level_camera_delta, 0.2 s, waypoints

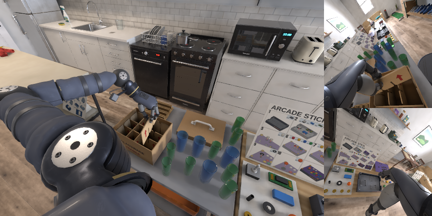R 452 206 -26, 0 100 0, 81 0 58, 96, tips 15 -12 123, 21 106 124, 4 106 125, -13 107 122, -28 104 102. L -55 464 439, 8 99 -8, -97 10 24, 0, tips 15 -37 124, 24 -52 126, 7 -54 125, -10 -42 58, -22 -41 52. Base. Head 54 42. Camera 1476, 0 67 74, 100 0 0

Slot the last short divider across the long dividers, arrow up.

R500500500 L501517500500518500499t501494498i499504499m500501499r500502501l500500500 B500500500 E500500
